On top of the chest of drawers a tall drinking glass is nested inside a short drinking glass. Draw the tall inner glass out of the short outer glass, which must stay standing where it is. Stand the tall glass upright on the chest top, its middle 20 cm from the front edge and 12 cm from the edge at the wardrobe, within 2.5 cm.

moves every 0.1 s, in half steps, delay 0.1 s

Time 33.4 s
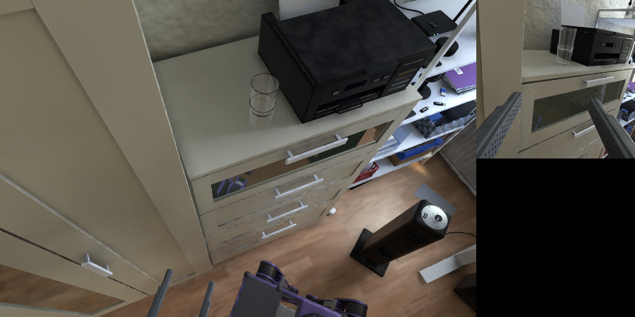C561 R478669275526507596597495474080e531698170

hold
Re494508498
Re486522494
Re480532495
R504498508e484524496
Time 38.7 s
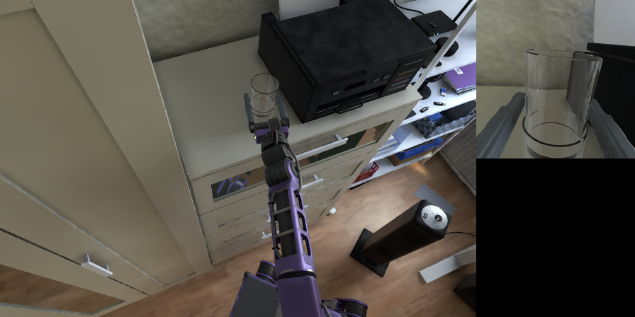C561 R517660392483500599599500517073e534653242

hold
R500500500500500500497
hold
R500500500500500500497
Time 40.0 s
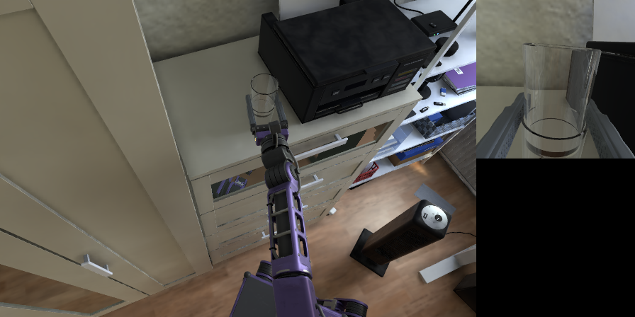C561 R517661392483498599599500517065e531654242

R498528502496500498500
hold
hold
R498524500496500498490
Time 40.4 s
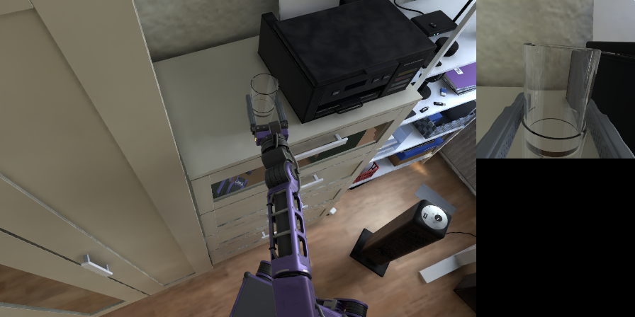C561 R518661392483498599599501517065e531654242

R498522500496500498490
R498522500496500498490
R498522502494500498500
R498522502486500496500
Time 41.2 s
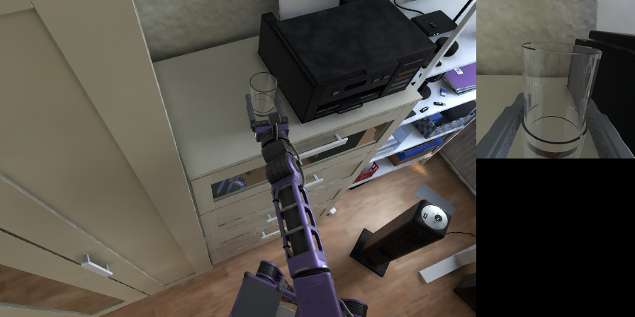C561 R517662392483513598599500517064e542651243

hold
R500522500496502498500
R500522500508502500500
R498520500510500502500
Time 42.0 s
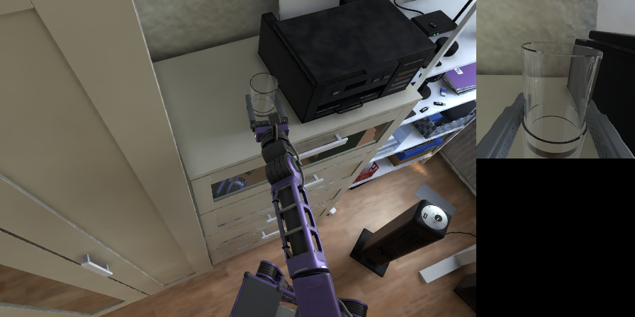C561 R517662392484513598599500517064e542651243

R498530502462500493500
R502528498470500495500
R502528496484500498500
R502526496498500500500
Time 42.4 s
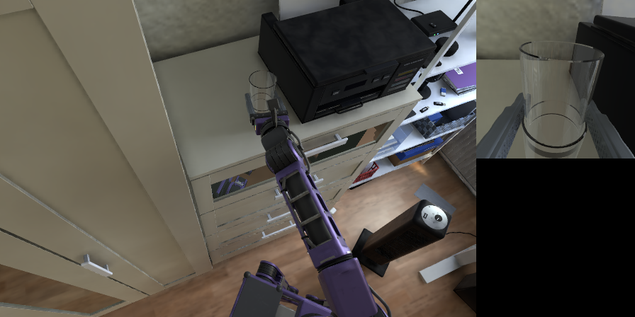C561 R517662393484527595599500517064e555648249

R502524496508500502500
R500524498506500502500
hold
R498528504484500496500
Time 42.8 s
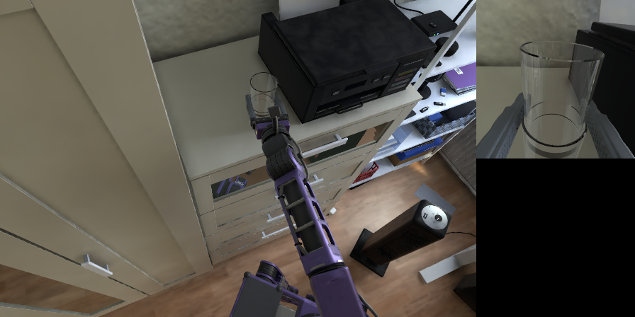C561 R517662392483519597599500517064e550649246

R496530502468500493500e606494557
R500528500462500493500e653502591
R502530500462500495500e631514600
R502530500468500497500
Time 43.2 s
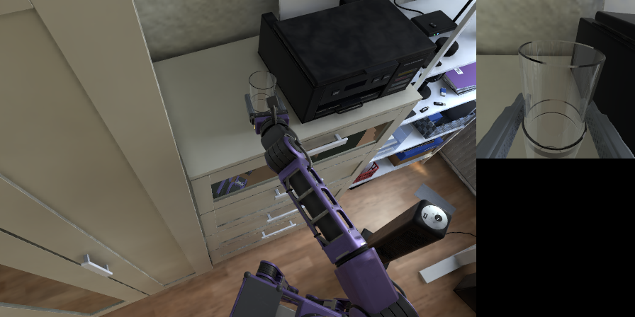C561 R517662392485533593599499517064e566648254

hold
R502522496490500498500
R502514496498500500500
R502506496504500500500
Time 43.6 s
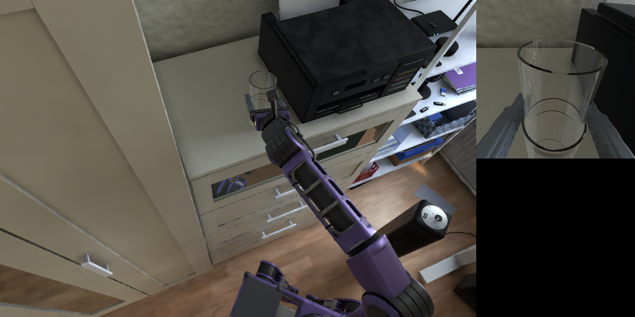C561 R517662392485538591599500517065e573650261

R502500498510500502500
R500496498510500502500
R500494498508500500500
R500494500506500500500
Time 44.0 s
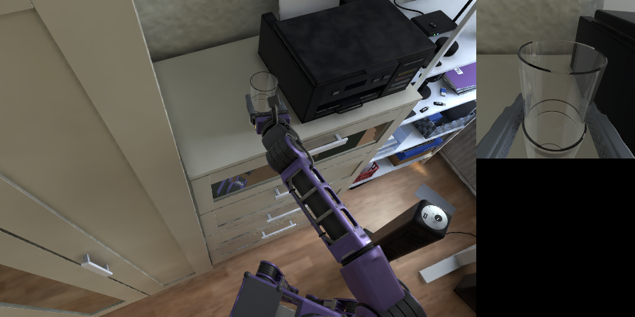C561 R517661392484532594599500517064e569649255

R500498500
hold
hold
hold
R500492500
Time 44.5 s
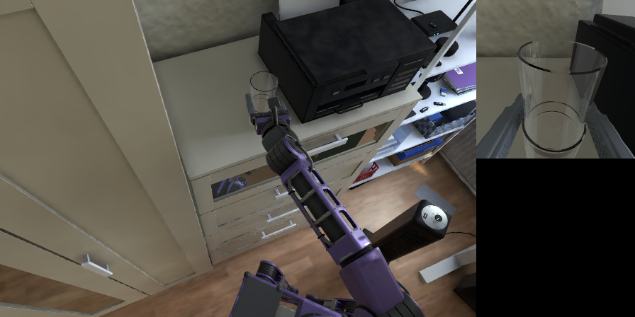C561 R517661392484530594599500517064e568648254

R500482500
R498468500
R492454500
R480462503500498500500
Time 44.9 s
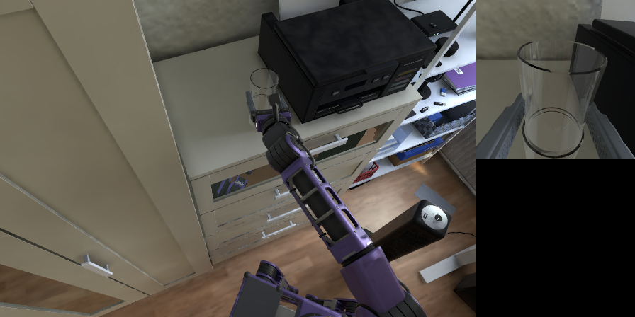C561 R517657392484530594599500517064e569648255

R468478507
R462486509e513510546
R460488509502498500500e516512552
R450490512502496500500e510516558
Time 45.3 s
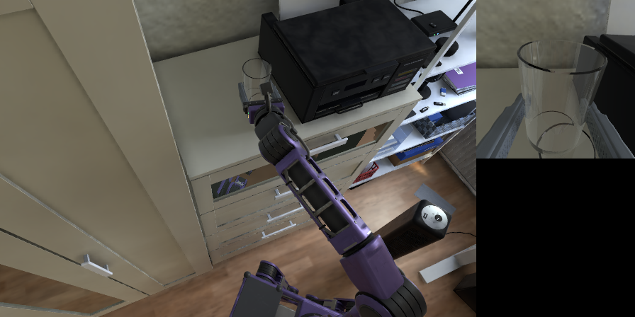C561 R511651393483530594598500518064e571650262

R424496516500494500500e490520570
R403506521500490500500e470524575
R395516523502488500500
R405532519502490502500
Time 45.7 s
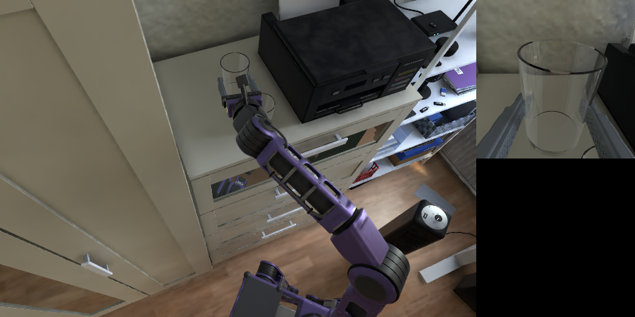C561 R496651397479530593598499522064e569654278

R420556514500490502500
R442572510500492500500
R470580507500494500500
R488574502500496500500e508500502
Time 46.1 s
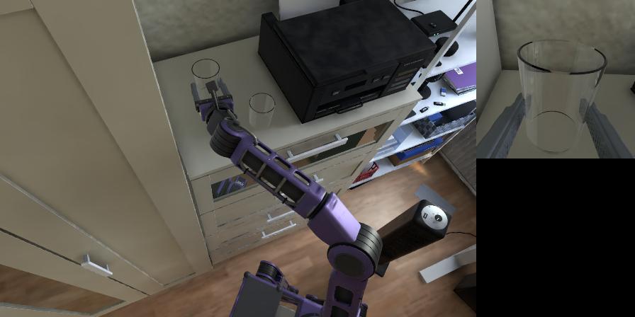C561 R478662401473530591596500528064e562659287

R500558500e508500500
R500540498e504500500
R500526498
R502518500
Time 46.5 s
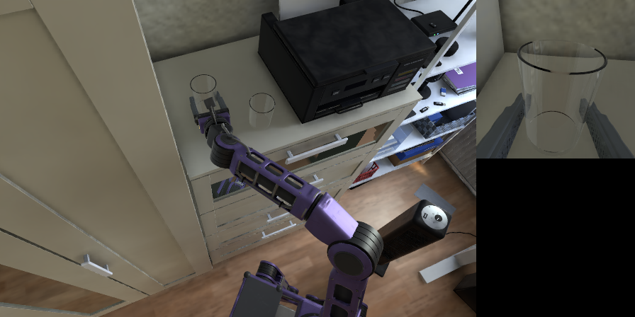C561 R476675401471530591595500530064e563659287

R500514500
R500508500
R500504500
hold
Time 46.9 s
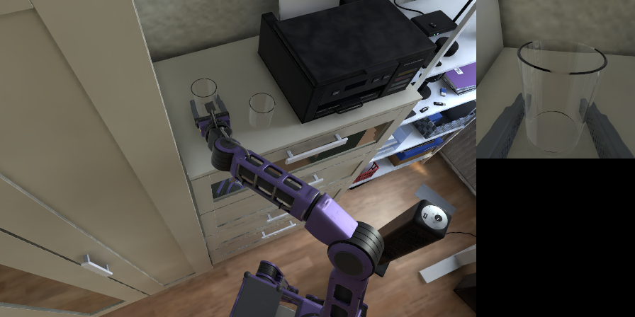C561 R477678401471530591595500530064e563659287

hold
R500500500500500500500
hold
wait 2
R500500500500500500516
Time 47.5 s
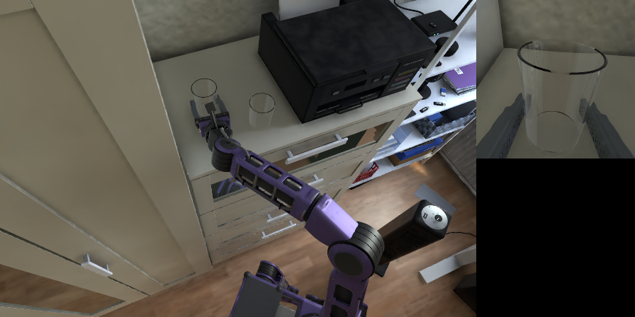C561 R477678401471529591595500530064e563659287

hold
hold
hold
R500500498
R504498490
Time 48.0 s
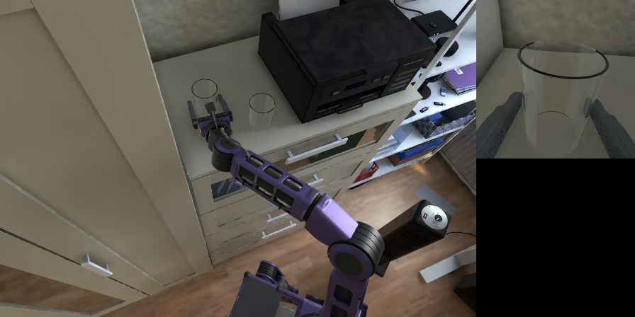C561 R477678401471529591595500530080e563659287

R507494478
R513484464
R517472451
R520454439
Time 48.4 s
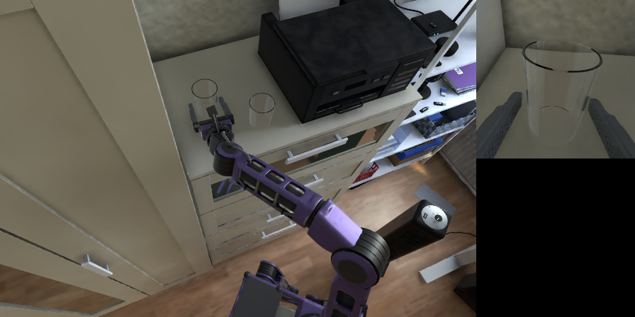C561 R478676396471529591595500530080e564656282

R522444433
R520442439
R516446449e494484430
R511460464
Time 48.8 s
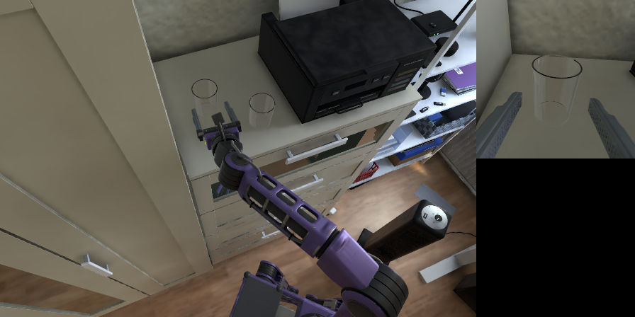C561 R483665383471529591595500530080e564650263

R507474480
R502486490
R502496498498500500500
hold
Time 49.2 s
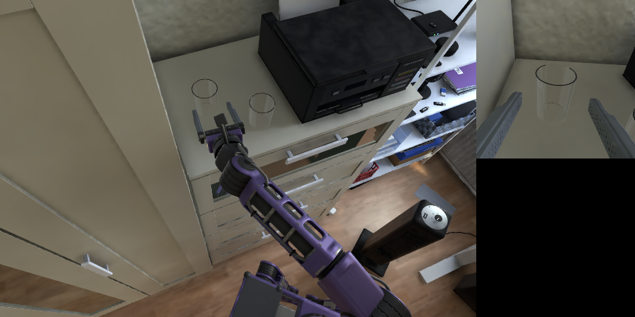C561 R484659377471529591595500530080e562648255

hold
hold
hold
R500500500
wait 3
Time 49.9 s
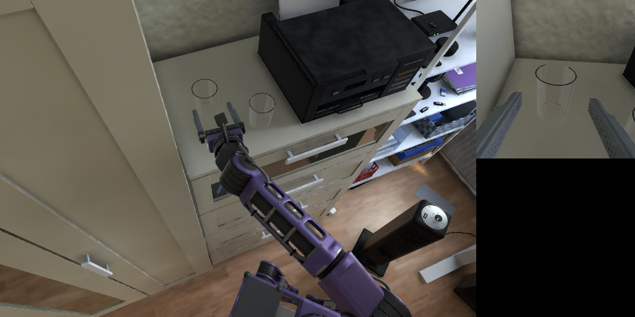C561 R484659377471530591595500530080e562648255

hold
hold
hold
hold
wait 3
